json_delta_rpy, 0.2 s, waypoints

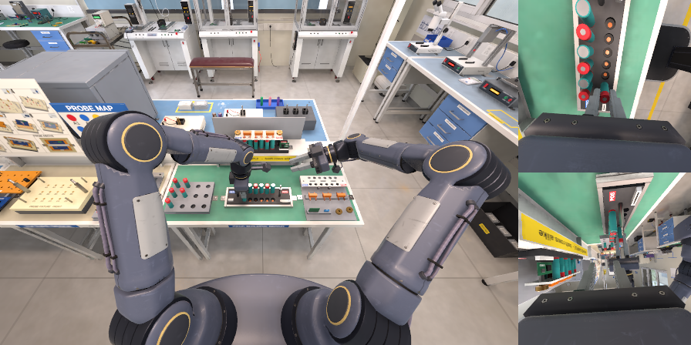R 534 -133 165, 0 91 -42, -100 0 0, 32. L 468 60 72, 0 0 -100, -100 0 0, 17. Base. Head 0 50. Camera 51 -1 696, 64 0 -77, 0 -100 0

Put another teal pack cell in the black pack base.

{"right": {"position": {"x": 0.1, "y": 0.0, "z": -0.1}, "rotation": {"roll": -0.1, "pitch": 0.0, "yaw": 0.0}}, "left": {"position": {"x": 0.0, "y": 0.4, "z": -1.6}, "rotation": {"roll": 0.0, "pitch": -0.1, "yaw": 0.0}, "grip": 0.00}, "base": {"forward": 0.1, "left": -0.2, "turn_left": 0.0}}
